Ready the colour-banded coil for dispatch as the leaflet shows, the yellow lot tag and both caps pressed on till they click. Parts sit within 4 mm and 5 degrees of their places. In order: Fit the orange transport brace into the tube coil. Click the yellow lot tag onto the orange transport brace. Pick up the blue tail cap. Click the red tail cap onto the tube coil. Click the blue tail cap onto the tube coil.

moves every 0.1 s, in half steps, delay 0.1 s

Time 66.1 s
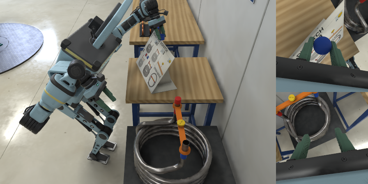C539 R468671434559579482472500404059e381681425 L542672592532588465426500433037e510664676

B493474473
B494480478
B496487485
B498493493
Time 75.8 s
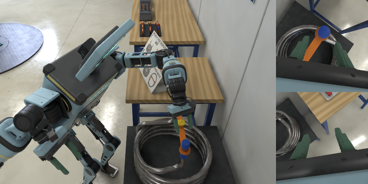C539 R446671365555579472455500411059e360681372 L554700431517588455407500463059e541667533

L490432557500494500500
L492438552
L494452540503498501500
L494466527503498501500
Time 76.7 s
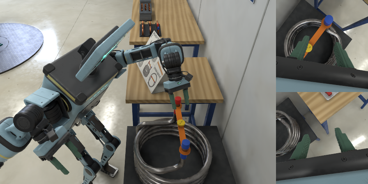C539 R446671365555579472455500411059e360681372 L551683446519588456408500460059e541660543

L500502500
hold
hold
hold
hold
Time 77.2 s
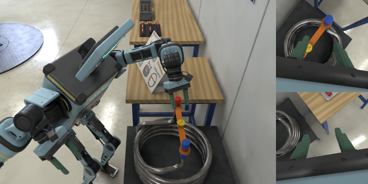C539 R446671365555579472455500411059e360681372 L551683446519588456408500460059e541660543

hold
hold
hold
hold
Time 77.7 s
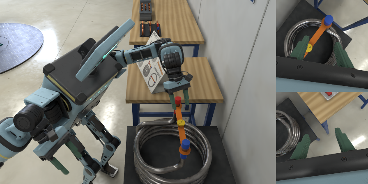C539 R446671365555579472455500411059e360681372 L551683446519588456408500460059e541660543

done
